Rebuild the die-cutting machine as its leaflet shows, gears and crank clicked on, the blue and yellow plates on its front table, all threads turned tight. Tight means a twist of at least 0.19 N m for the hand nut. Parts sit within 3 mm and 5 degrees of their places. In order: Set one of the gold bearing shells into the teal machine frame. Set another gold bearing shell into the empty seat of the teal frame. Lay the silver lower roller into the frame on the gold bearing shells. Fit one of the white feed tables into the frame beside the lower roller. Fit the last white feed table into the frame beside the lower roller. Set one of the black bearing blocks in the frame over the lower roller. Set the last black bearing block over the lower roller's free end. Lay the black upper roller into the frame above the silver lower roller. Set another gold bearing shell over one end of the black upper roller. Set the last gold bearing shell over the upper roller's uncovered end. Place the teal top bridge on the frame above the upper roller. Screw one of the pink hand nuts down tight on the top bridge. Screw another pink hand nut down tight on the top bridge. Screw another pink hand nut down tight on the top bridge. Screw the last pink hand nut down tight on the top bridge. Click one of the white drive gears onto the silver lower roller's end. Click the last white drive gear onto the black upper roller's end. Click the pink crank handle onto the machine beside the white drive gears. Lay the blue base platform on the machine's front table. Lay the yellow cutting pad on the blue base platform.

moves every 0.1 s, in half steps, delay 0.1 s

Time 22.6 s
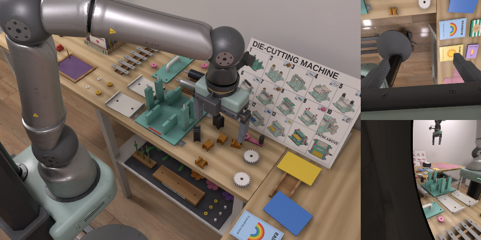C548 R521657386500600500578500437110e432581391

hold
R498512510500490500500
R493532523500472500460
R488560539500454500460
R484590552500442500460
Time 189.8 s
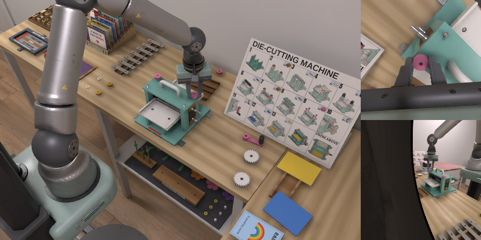C548 R507711470500600501401500511026e435602449

R501500498497616501500
R501500498500616500500
R501500498500608500500
R501500498498566499500
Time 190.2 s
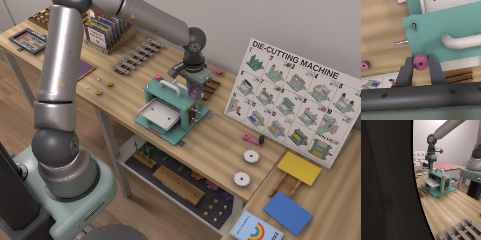C548 R507711470500600501446499584026e430607457

R500500500498522499500
hold
hold
R500500500500450500510
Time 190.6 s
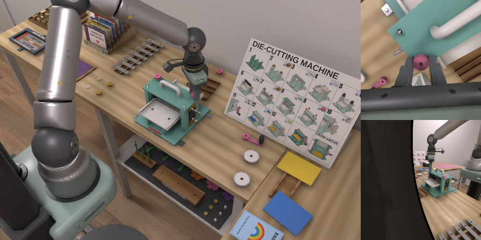C548 R507711470500600500463500593026e429608458

R500500500500400500507
R499500497500384500500
R498500499500384500500
R500500500500384500500
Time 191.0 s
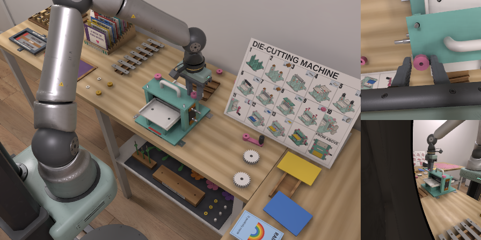C548 R507711469500600500412500547033e434602451

R500500500500384500500
R500500500500384500500
R501500498500384500500
R500500500500384500500
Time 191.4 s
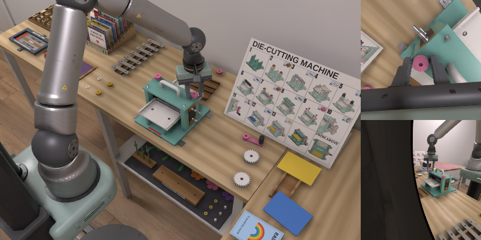C548 R507711470500600500408500460033e440598443

R500500500500384500500
R500500500500384500500
R500500500500384500500
R500500500500384500500
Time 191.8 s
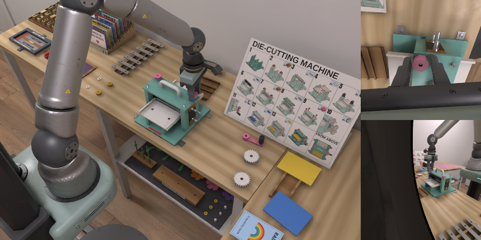C548 R507711469500600500474500403033e444596436

R500500500499384502500e516496479
R500500500499384502500
R500500500500384500500
R501500498500384500500
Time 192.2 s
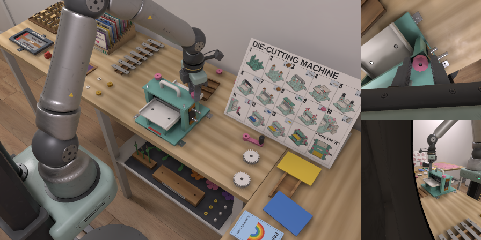C548 R507712470500600500559500419033e449595431

R500500500500384500500
R502500501500384500500
R500500500500384500500
R500500500500384500500
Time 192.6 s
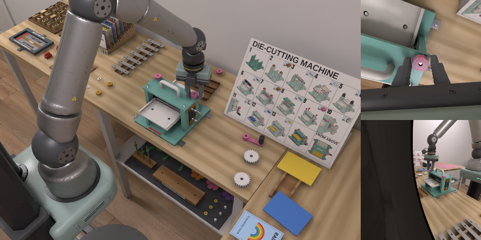C548 R507712469500600500600500496033e453595425

R500500500500384500500
R500500500500384500500
R500500500500400500489
R500500500500484500500
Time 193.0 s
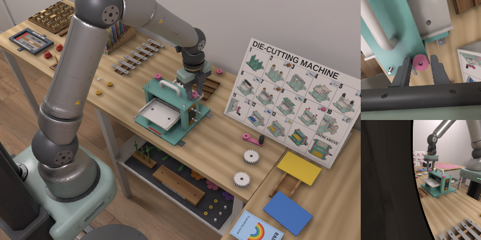C548 R507711469500600500567500574033e458595420

R500500500500572500500
R500500500500610500500
R500500500500616500500
R500500500500616500495
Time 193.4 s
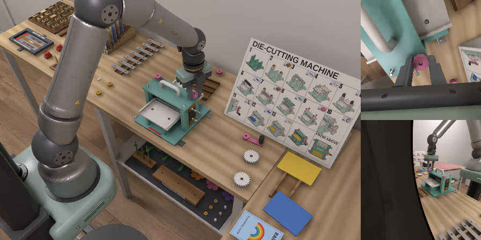C548 R507711469500600500595500533026e454594424

R502500501500616500500
R502500501500616500500e477502529
R502500501500616500500
R502500501500618500500
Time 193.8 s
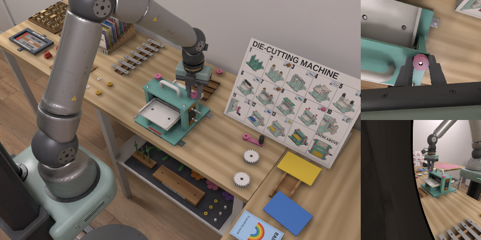C548 R507712469500600500585500447025e449595430

R502500501500618500500
R503500499500616500500
R503500499500616500500
R503500499498616499500
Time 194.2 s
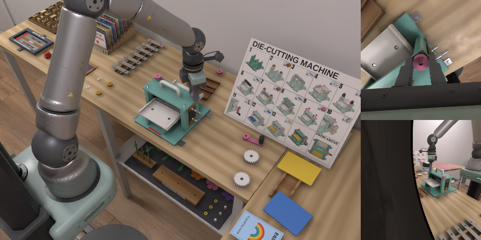C548 R506712470499600500511500401025e445596435

R503500499498616499500
R503500499498616499500
R504500497500616500500
R502500496500618500500e472516536
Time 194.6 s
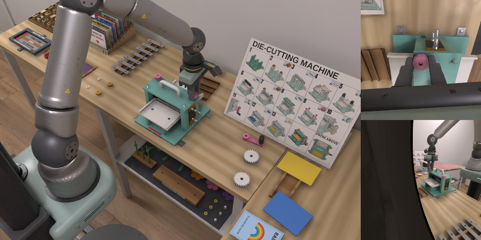C548 R507712470500600500430500429025e441598442

R502500496498618499500
R502500496498616499500
R502500496498616499500
R502500496498618499500
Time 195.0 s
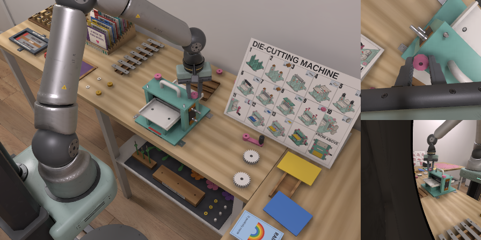C548 R507712470500600500401500511025e435602450

R501500498498616499500
R499500497500616500500
R499500497500608500500
R499500497497568501500
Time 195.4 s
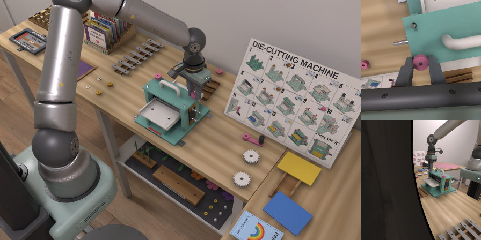C548 R507712470500600501446499584025e429608457

hold
hold
R498500499500500500500
hold
R498500499500492500510
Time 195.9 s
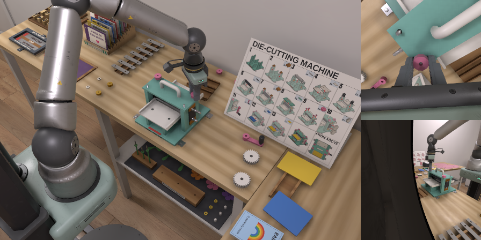C548 R507712470500600500463500593025e429609458

R498500499500454500508
R500500500500412500500
R501500498500394500500
R500500500500392500500
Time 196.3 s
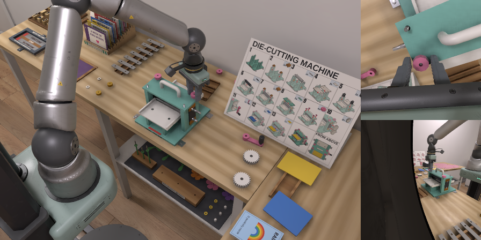C548 R507712470500600500426500567033e432604453

R500500500500392500500
R500500500500392500500
R500500500500392500500
R500498500500392500500
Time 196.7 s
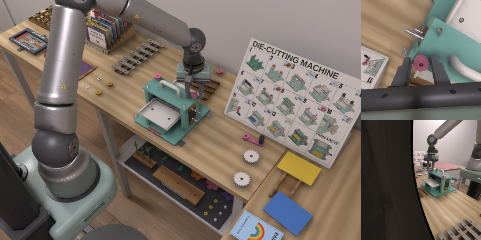C548 R507712469500600500400500491033e438600446

R500498500500392500500
R500500500500394500500
R500500500500394500500
R501500498499392502500
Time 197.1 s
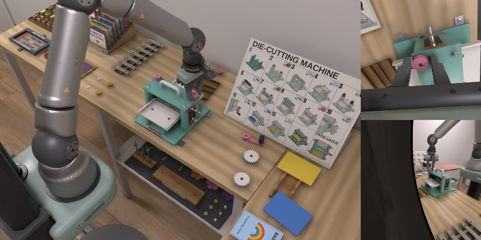C548 R507712470500600500440500420033e442597439

R500500500499392502500
R500502500500392500500
R500500500500392500500e516494481
R500500500500392500500
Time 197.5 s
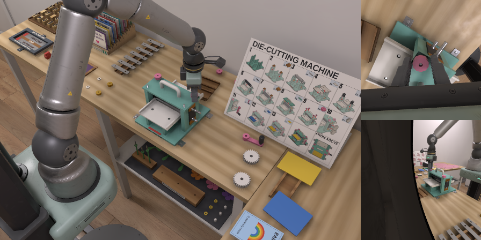C548 R507712469500600500519500402033e447596434

R500500500500392500500
R501500498500392500500
R500500500500392500500
R500500500500392500500
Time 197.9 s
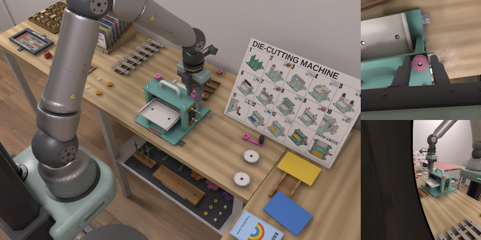C548 R507712469500600500585500448033e451595429

R500500500500392500500
R500500500500392500500
R500500500500392500500
R500500500500392500500
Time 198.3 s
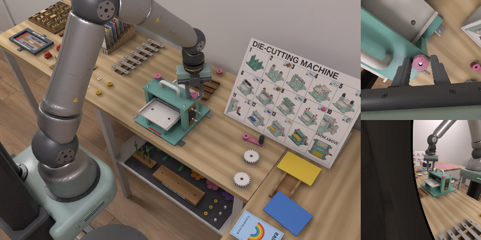C548 R507712469500600500596500528033e455594423

R499500502500392500500
R501500503500408500483
R500502500500486500500
R500502500500568500500
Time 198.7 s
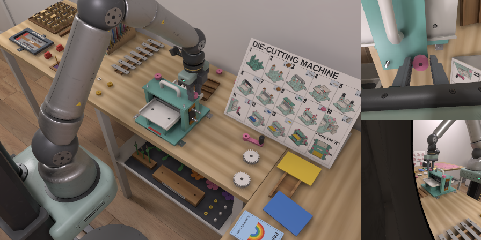C548 R507712470500600500556500583026e458595420

R500502500500604500500
R500502500500612500500
R500502500500612500500e477500529
R502502501500612500500
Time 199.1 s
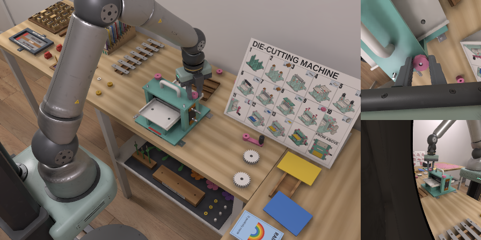C548 R507712470500600500598500521026e454594425

R503502499500612500500
R501502498500610500500
R501502498500610500500
R501502498500610500500
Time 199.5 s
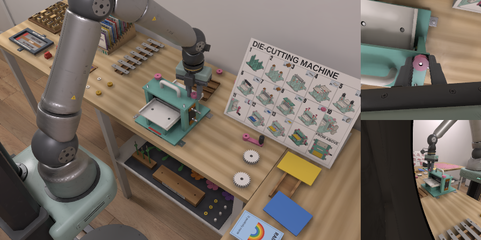C548 R507712470500600500580500440026e449595431

R501500498500610500500
R501500498500602500500
R501500498500564500500
R501500498500522500500
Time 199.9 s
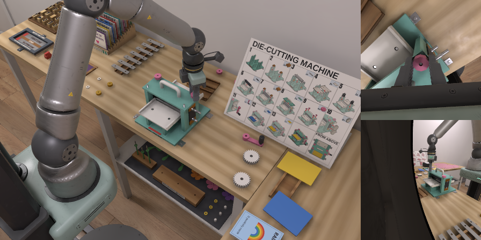C548 R507712470500600500516500401026e446596435

hold
hold
R501500498500544500500
R501500498500590500500
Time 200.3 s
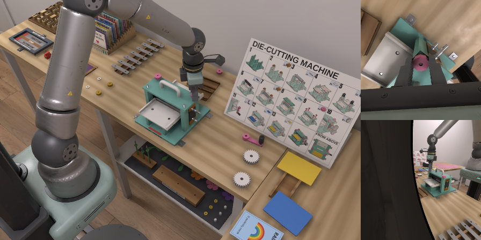C548 R507712470500600500506500400026e445596436

R501500498500606500500
R501500498500608500500
R501500498500606500500e476514533
R501500498500606500500
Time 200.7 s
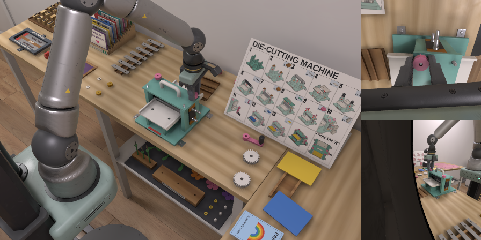C548 R507712470500600500432500426026e440598442

R501500498500608500500
R501500498498608499500
R501500498498608499500
R500500500500604500500
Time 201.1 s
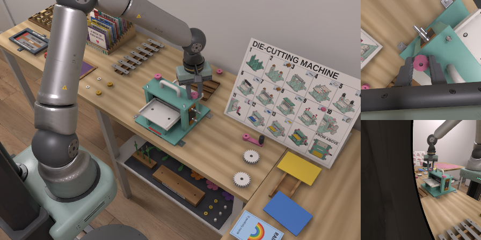C548 R507712469500600500400500498026e436602449

R502500501500578500500
R502500501500552500500
R500500500500484500500
hold
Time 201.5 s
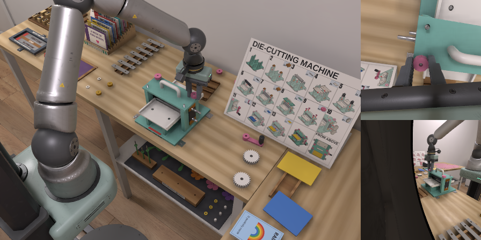C548 R507712469499600500410500544024e434603451

hold
hold
hold
R500500500500518500500
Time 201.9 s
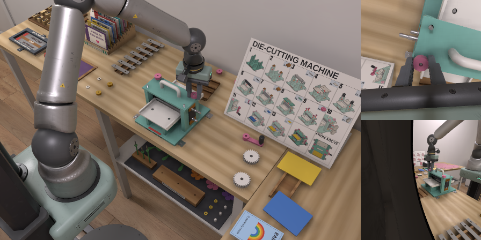C548 R507712469500600500406500533024e434603451

R500500500500540500500
R500500500500552500500
R500500500500556500500
R500500500500556500500
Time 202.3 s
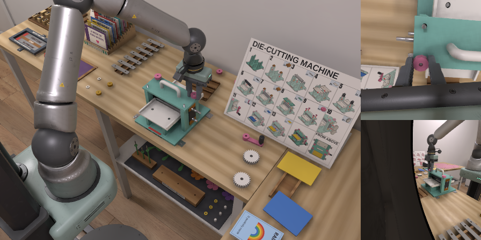C548 R507712470500600500418500557024e432604453

R500500500500556500500
R500500500500556500500
R500500500500554500500
R500500500500554500500
